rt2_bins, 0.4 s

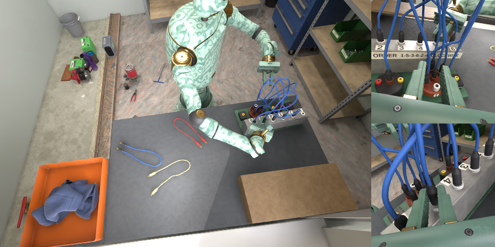R 568 -242 137, -4 95 -32, 100 4 0, 14. L 499 -43 183, 38 -88 -29, -92 -39 -1, 22. Base. Camera 503 -813 1028, -29 35 -89, 85 52 -7

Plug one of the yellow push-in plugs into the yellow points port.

0 128 128 120 123 127 127 255 128 128 128 128 128 128 203 128 128 128
